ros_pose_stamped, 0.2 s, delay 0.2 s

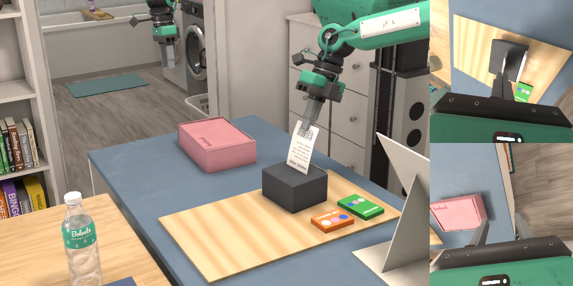R 620 -234 228, 0 14 -99, -3 -99 -14, 53. L 493 359 191, 41 6 -91, -90 -11 -42, 0. Base. Camera 1187 1378 676, -37 -84 -39, -90 42 -5
right_pose: {position: {x: 0.6198, y: -0.2342, z: 0.2276}, orientation: {x: -0.998, y: 0.016, z: -0.001, w: 0.068}}
right_gripper: {position: 0.0530}
left_pose: {position: {x: 0.4934, y: 0.3593, z: 0.1911}, orientation: {x: -0.732, y: 0.646, z: -0.139, w: 0.162}}
left_gripper: {position: 0.0000}
base: {forward: 0.0000, left: 0.0000, turn_left: 0.000}

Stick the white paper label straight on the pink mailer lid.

right_pose: {position: {x: 0.6195, y: -0.2342, z: 0.2280}, orientation: {x: -0.998, y: 0.016, z: -0.002, w: 0.068}}
left_pose: {position: {x: 0.4958, y: 0.3592, z: 0.2030}, orientation: {x: -0.732, y: 0.646, z: -0.140, w: 0.163}}
left_gripper: {position: 0.0003}
